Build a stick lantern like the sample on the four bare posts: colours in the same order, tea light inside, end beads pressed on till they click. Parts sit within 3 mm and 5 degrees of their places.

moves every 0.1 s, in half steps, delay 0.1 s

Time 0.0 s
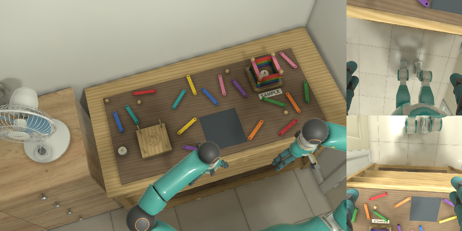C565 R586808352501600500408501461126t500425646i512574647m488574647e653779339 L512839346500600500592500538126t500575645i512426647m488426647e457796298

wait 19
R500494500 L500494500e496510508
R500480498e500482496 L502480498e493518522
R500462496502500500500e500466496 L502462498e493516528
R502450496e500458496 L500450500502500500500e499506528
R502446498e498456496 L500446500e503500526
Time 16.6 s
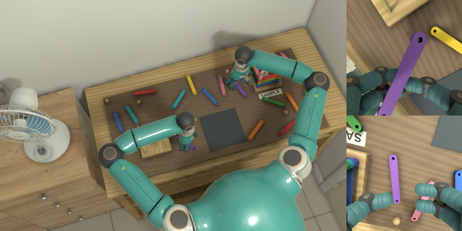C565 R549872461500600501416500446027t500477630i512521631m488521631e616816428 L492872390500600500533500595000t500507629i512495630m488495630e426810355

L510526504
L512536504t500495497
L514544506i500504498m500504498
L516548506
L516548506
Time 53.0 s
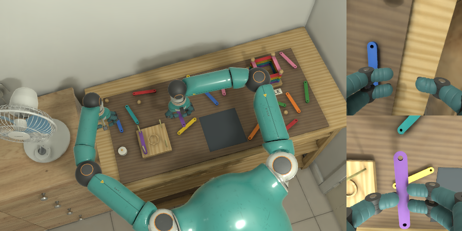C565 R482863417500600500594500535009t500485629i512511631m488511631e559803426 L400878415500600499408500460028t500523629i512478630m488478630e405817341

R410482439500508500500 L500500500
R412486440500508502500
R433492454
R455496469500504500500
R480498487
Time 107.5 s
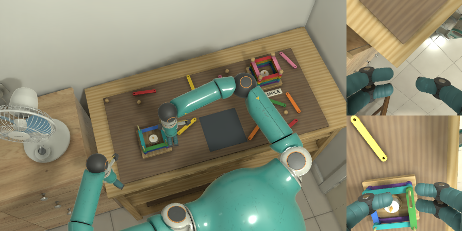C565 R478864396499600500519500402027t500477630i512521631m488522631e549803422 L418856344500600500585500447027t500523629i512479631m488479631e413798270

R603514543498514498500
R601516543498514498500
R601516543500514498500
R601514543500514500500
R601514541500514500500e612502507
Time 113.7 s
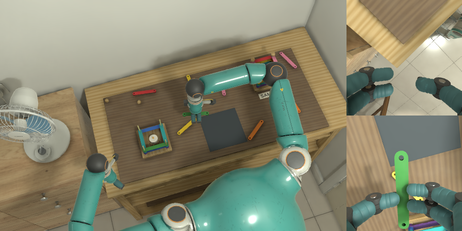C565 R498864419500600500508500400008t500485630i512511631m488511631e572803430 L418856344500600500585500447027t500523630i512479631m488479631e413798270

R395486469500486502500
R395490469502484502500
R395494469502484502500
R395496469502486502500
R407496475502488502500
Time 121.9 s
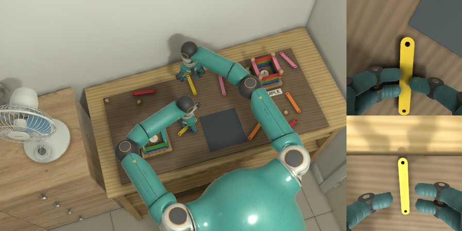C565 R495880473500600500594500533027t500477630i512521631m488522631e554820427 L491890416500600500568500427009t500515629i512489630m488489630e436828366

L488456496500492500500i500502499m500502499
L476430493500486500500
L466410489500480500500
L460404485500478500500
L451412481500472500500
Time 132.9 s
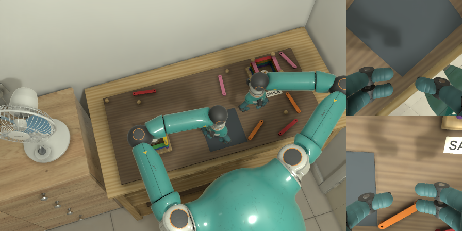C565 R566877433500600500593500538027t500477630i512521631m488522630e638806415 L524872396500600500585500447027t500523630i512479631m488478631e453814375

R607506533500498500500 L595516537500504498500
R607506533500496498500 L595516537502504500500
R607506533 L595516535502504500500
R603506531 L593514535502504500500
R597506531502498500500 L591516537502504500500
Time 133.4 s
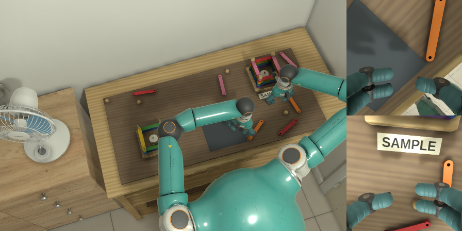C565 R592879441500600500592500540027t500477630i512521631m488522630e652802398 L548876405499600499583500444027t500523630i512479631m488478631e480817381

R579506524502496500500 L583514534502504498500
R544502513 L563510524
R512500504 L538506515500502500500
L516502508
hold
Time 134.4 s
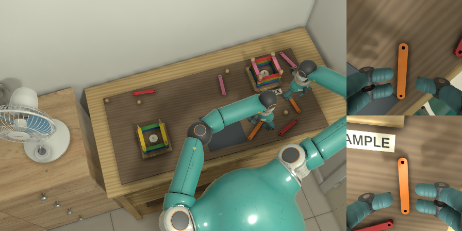C565 R611880447500600500591500542027t500477630i512521631m488522630e656800391 L570880414500600500581500441027t500523630i512479631m488478631e504819379

L488556484
L496534494t500495500i500504500m500505500
L500518500t500494500i500505500
L500510500i500505500m500505500
Lt500497500i500505500m500505500
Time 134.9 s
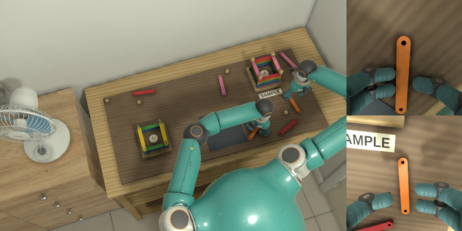C565 R611880447500600500591500542027t500477630i512521631m488522630e656800391 L568890411500600500580500440019t500518630i512482631m488482631e501825380

Lt500498500i500505500m500505500
Lt500498500i500505500m500505500
Lt500497500i500505500m500505500
Lt500501500i500503500m500505500
Lt500498498i500502498m500502498
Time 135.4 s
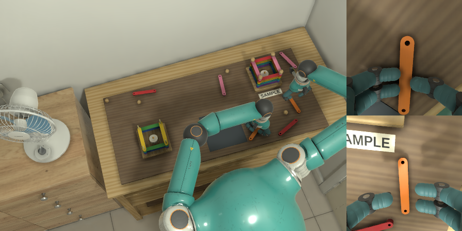C565 R611880447500600500591500542027t500477630i512521631m488522630e656800391 L568891411500600500580500440012t500516630i512487631m488487631e501825380

Li500502498m500502498
Lt500495498i500503499m500502499
Lt500496499
hold
L500498502m500502499
L500490502
L490474500500494500500
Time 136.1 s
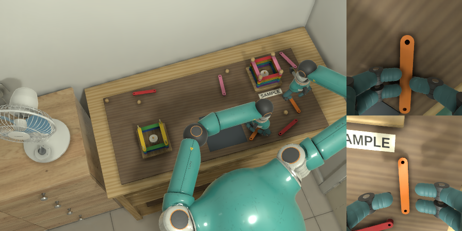C565 R611880447500600500591500542027t500477630i512521631m488522630e656800391 L568890411500600500580500440009t500515629i512489631m488489631e501825380

L472456499500482500500
L454450497500472498500
L444456498498466498500
L438466498498462500500
L438476496498462500500
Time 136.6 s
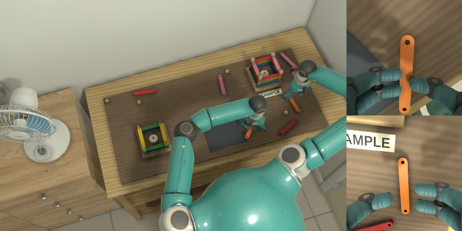C565 R611880447500600500591500542027t500477630i512521631m488522630e656800391 L559880411501600500590500456009t500515629i512489631m488489631e490819381

L438482496500462500500
L438484498500462500500
L438486498498462500500
L438486498498462500500
L438486498498462502500
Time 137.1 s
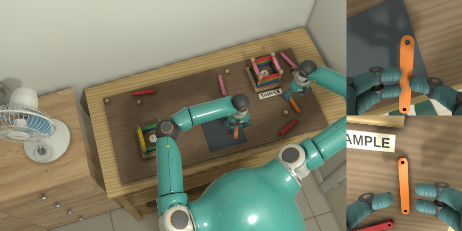C565 R611880447500600500591500542027t500477630i512521631m488522630e656800391 L543875410501600500600499490009t500515629i512489631m488489631e473816381

L438486496498462502500
L436486496500462500500
L436486498500462500500
L436486498500462500500
L438486496498464500500
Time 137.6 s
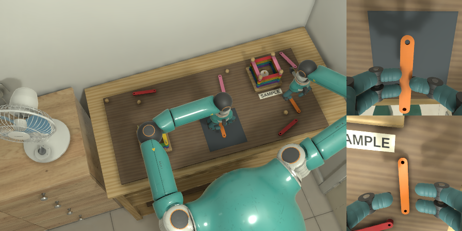C565 R611880447500600500591500542027t500477630i512521631m488522630e656800391 L527871409501600501597499523009t500515629i512489631m488489631e458813377

L440486496498464500500
L438486498500462500500
L438484498500462502500e455482473
L438484498498462502500e455484471
L438486498498462500500e455486469
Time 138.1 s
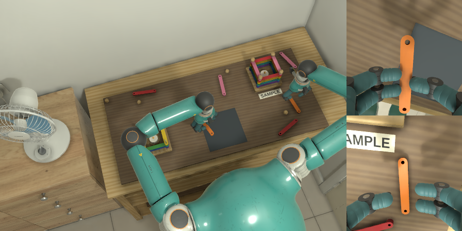C565 R611880447500600500591500542027t500477630i512521631m488522630e656800391 L509867408500600500582499558009t500515629i512489631m488489631e444811370

L436488496498462500500
L436484496500462502500
L438486496500462502500
L438488498500462500500
L436488498500462500500
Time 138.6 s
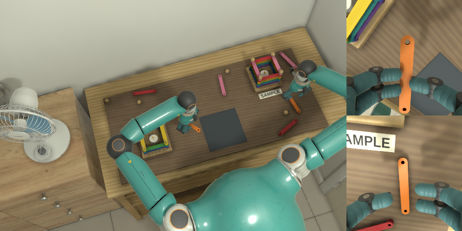C565 R611880447500600500591500542027t500477630i512521631m488522630e656800391 L492863407500600500556500583009t500515629i512489631m488489631e433807362

L436490496500462500500
L438492496500462500500
L438496496500464500500
L436496498498462500500
L438498498498462500500
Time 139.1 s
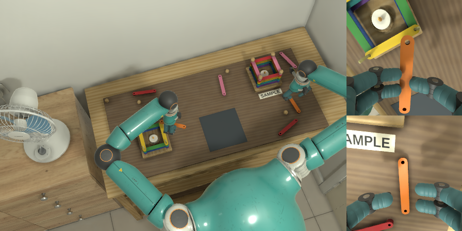C565 R611880447500600500591500542027t500477630i512521631m488522630e656800391 L477861406500600500527499596009t500515629i512489631m488489631e423806352

L438498496500462502500
L436500496500462502500
L436500496500462500500
L442500498500466500500e481494471
L452498497500470500500e487492474
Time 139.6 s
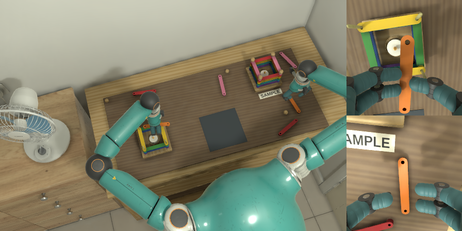C565 R611880447500600500591500542027t500477630i512521631m488522630e656800391 L460860405500600500492500600009t500515629i512489631m488489631e417806343

L468498499500480502500
L486500498
L498500500500498500500
hold
L500500500
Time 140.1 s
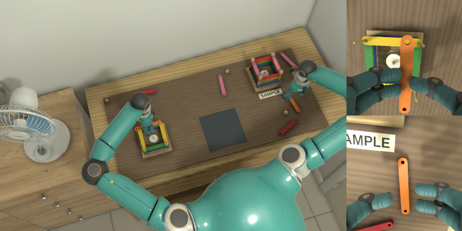C565 R611880447500600500591500542027t500477630i512521631m488522630e656800391 L451860404500600500473500596009t500515629i512489631m488489631e415805339

R502516494 L500502510
R507544482e504508496 L501508530500502500500
R507554480 L501512536
R504542490 L501512524
R502526496t500505499i500494499m500495500 L500512510
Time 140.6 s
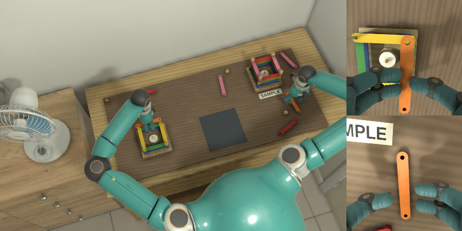C565 R612887445500600500591500542027t500477630i512521631m488522630e656801391 L451862409500600500473500596009t500515629i512489631m488489631e417807343

R500514500 L500516502
R500506500 L500518500
Rt500503500i500495500m500495500 L500522498
Ri500495500m500495500 L500530498i500503498
Rt500503500i500495500 L500540500
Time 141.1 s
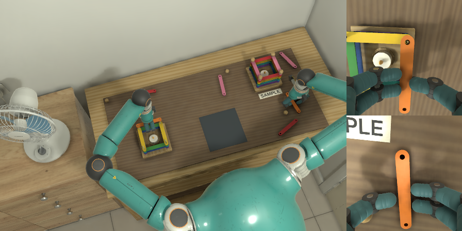C565 R612891444500600500591500542017t500482629i512516630m488517630e656801392 L451866410500600500473500596009t500515630i512489631m488489631e417809344

Rt500503500i500495500m500495500 L502538500t500499499i500502499m500501499
Rt500504500i500495500m500495500 L500524500t500500499i500500501m500500501
Rt500499500i500501500m500495500 L500508500t500502500i500498500m500498500
Rt500501499i500499499m500499499 Lt500503500i500497500m500497500
Rt500503498i500497498m500498498 Lt500505500i500495500m500495500
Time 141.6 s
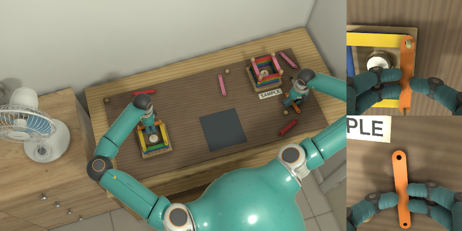C565 R612891444500600500591500542010t500484630i512511631m488511631e656801392 L451873411500600500473500596010t500515629i512489631m488489631e416812344

Lt500508500i500491500m500491500
Rm500498499 Lt500505500i500492500m500492500
Rt500504499
hold
hold
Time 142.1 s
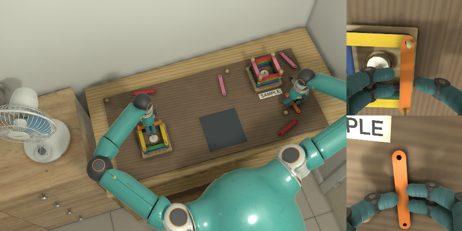C565 R612891444500600500591500542010t500484629i512511630m488511631e656801392 L451873410500600500473500596026t500523629i512479631m488480631e416812344

R500496500 L500490500
R500488500 L500476500
R488472496500502500500 L486462504
R472460489500508500500 L466458511500496500500
R445452480500518500500 L438460518500492500500
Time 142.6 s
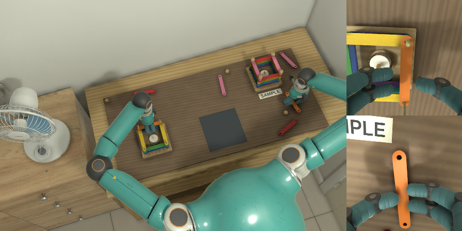C565 R611888444500600500591500541009t500484630i512511631m488511631e656801391 L450869411500600500473500596027t500523629i512478631m488479631e416810344

R423452470498524500500 L415464522500488500500
R407460463498530500500 L399470527500486500500e502486500
R401474459500532500500 L395478529500486502500
R397482459500534500500 L395482529500484502500
R397486459498534500500 L395484529500484502500
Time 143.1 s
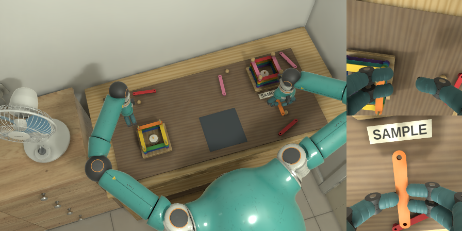C565 R591877436500600500598500520009t500484630i512511631m488511631e653801397 L427859417501600500463500593027t500523629i512478631m488479631e417807344

R397486459498534502500 L411486525500488502500
R397484457498534502500e434512570 L432490518500490502500
R399484457500534500500e426506570 L462494509
R399484459500534500500e414506568 L486498504
R397486459498534502500e404504563
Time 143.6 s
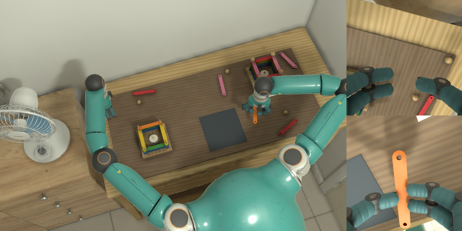C565 R564873424501600500599499489009t500485630i512511631m488511631e637805415 L407856423500600500454500589027t500523629i512478631m488479631e421808350

R397486457498534502500e396504557
R397484457500534500500
R399484459500534500500
R399484459500534500500
R397484457500534502500e382488517 L500500500
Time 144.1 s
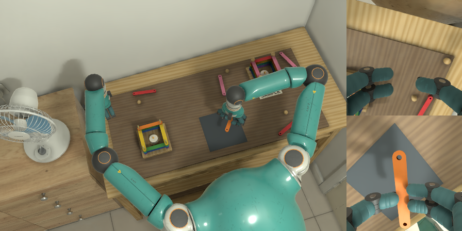C565 R536869413501600500591499459009t500485630i512511631m488511631e609806430 L407856423500600500454500589027t500523629i512478631m488479631e421808350

R397484459500534502500
R399484459500534500500
R401486459498534500500
R399486459500534502500
R399486459500534502500
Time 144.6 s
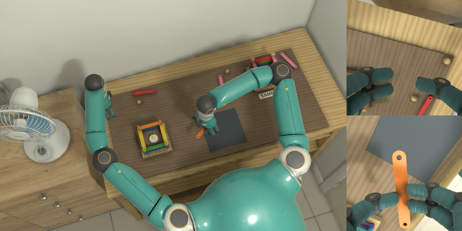C565 R509864401501600500574499433009t500485630i512511631m488511631e577803431 L407856423500600500454500589027t500523629i512478631m488479631e421808350

R399486459500534500500e397482463
R399486459500534500500
R397488459500532502500
R397494457500532502500
R399494459500534502500
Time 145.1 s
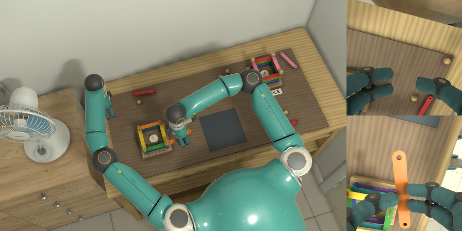C565 R481861390501600500550499413009t500485630i512511631m488511631e549800421 L407856423500600500454500589027t500523629i512478631m488479631e422808350

R415496464500528502500
R435498474502520502500
R462498487502512502500
hold
R500500500
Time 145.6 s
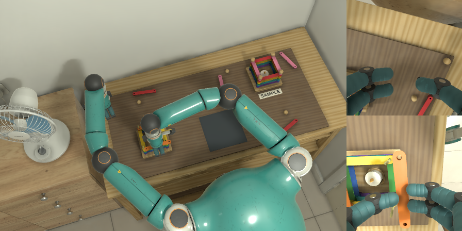C565 R461860382501600500529500404009t500485630i512511631m488511631e531801407 L407856423500600500454500589027t500523629i512478631m488479631e422808350

hold
R500500500
R490504512500502500500
R479512529500504500500
R479516531
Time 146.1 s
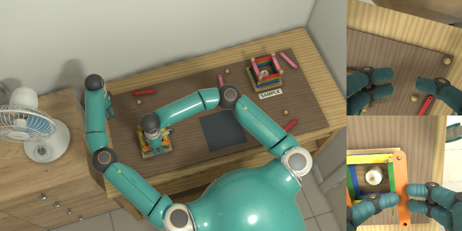C565 R461860382500600500529500404009t500485630i512511631m488511631e531801407 L407856423500600500454500589027t500523629i512478631m488479631e422808350

R489516518
R496516506
R498516502
R500518500
R500522500
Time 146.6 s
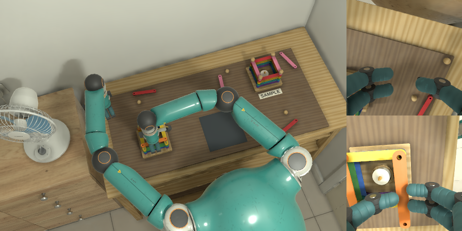C565 R457864387500600500527500404009t500485630i512511631m488511631e529804406 L407856423500600500454500589027t500523629i512478631m488479631e422808350

R500532500
R500542500t500503498m500497498
R500536500t500501499i500498499m500499499
R500520500t500499500i500501500m500501500
Rt500498500i500502500m500502500
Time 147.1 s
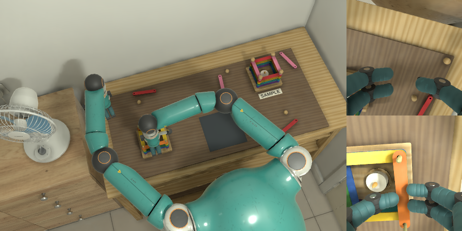C565 R457873387500600500527500404009t500485630i512511631m488511631e529809407 L407856423500600500454500589027t500523629i512478631m488479631e422808350

Rt500496500i500504500m500504500
Rt500494500i500507500m500507500
Rt500494500i500509500m500509500
hold
hold
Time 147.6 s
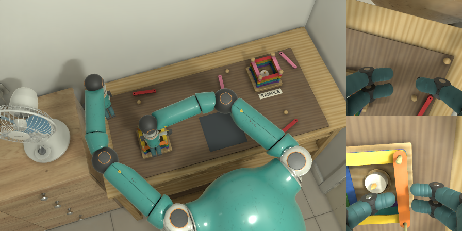C565 R457874387500600500527500404021t500479630i512517631m488517631e529809407 L407856423500600500454500589027t500523629i512478631m488479631e422808350

hold
R500486500 L494524502
R504472500 L488550502
R518466507500498500500 L482580503
R538468517500494500500t500501500 L480594505
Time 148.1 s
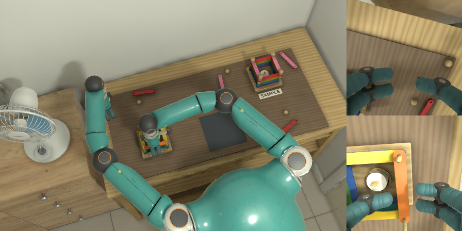C565 R457871387500600500527500404028t500477630i512521631m488522631e529807407 L406861423500600500454500589027t500523629i512478631m488479631e421810351

R565466530500488500500 L482584505
R585468538498484500500 L488554504
R597476541498482500500 L496526502
R601488543500480498500
R603492543500480498500
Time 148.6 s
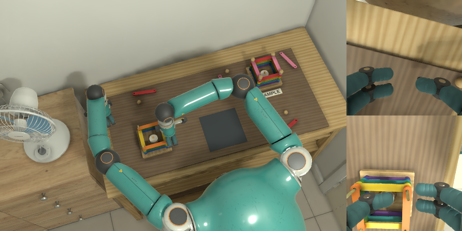C565 R475862395499600500538500407027t500478630i512521631m488522631e546802420 L402879424500600500454500589027t500523629i512478631m488479631e421819352

R601494543500482498500
R601494545500482498500
R601494543500480498500e605492523
R601494543498480500500
R603494543498482500500
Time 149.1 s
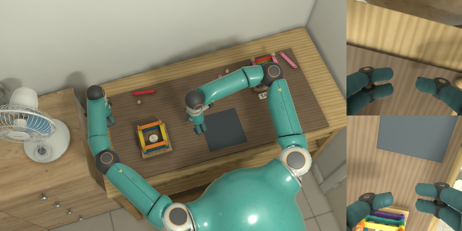C565 R500861406500600500552501415027t500478630i512521631m488522631e574800430 L402879424500600500454500589027t500523629i512478631m488479631e421819352

R601494543500482498500
R601492545500480498500
R601492545500480498500
R601494543500482498500
R601494543500482500500e605498465
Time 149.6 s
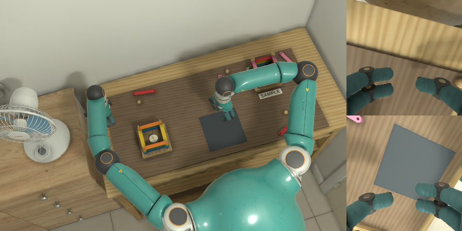C565 R530859419500600500568500427027t500478630i512521631m488522631e605802430 L402879424500600500454500589027t500523629i512478631m488479631e421819352

R601494545500480500500e603496457
R603492545502480500500e597500451
R603492545502480498500e587498448
R601494543500480498500
R597494541500482500500
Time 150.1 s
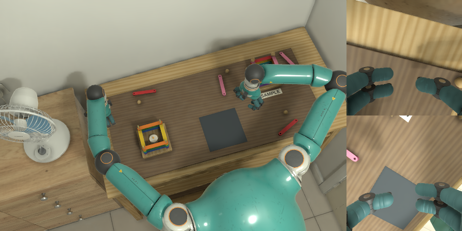C565 R558857431499600500580500440027t500478630i512521631m488522631e632801418 L402878424500600500454500589027t500523629i512478631m488479631e421819352

R577496534500486500500
R551498523500490498500
R524498511
hold
hold
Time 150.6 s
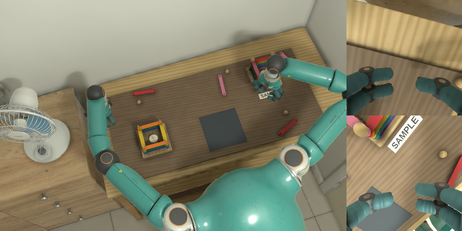C565 R575856438500600499586500449027t500478630i512521631m488522631e644801408 L402878424500600500454500589027t500523629i512478631m488479631e421819352

hold
B500501496
B500504484
B500509467
B500513451
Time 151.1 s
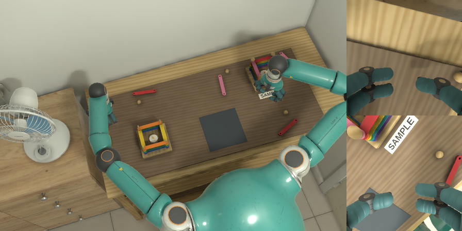C565 R579856437500600499585500447027t500478630i512521631m488522631e645801406 L405879428500600500456500590027t500523629i512478631m488479631e421819354

B500516440
B500517435
B500517434
B500515440
B500512451
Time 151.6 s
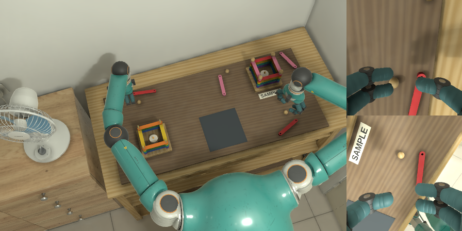C565 R597856424500600500572500431027t500478630i512521631m488522631e656801379 L425879451500600500476500597027t500523629i512478631m488479631e427819377

B500509465
B500504483
hold
L500500500
hold
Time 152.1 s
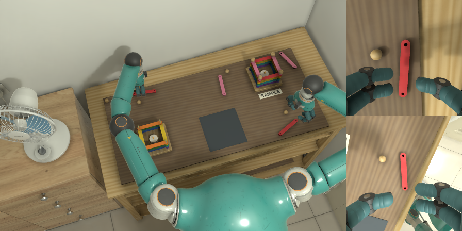C565 R606856416500600500564500423027t500478630i512521631m488522631e660801364 L438879462500600500487500599027t500523629i512478631m488479631e432819387

hold
L510530502
L520558503500502500500
L518556503
L506534502t500494500i500505500m500505500
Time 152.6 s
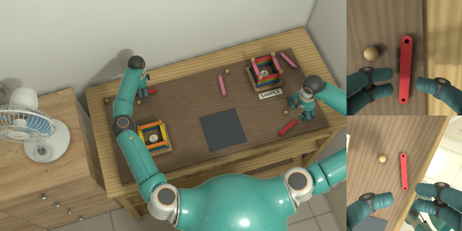C565 R606856416500600499564500423027t500478630i512521631m488522631e660801365 L441886462500600500487500599027t500523629i512478631m488479631e432822388

L500518498
L498510500i500505500m500505500
Lt500497500i500505500m500505500
L500502500t500498500i500505500m500505500
Lt500498500i500505500m500505500
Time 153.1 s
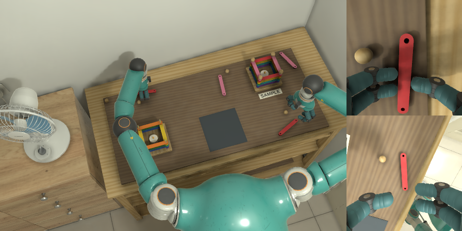C565 R606856416500600499564500423027t500478630i512521631m488522631e660801365 L441890462500600500487500599015t500517629i512485631m488485631e433825388

Lt500497500i500505500m500505500
Lt500501500i500503500m500501500
Lt500498498i500502498m500502498
Li500502498m500502498
Lt500496498i500502498m500503498
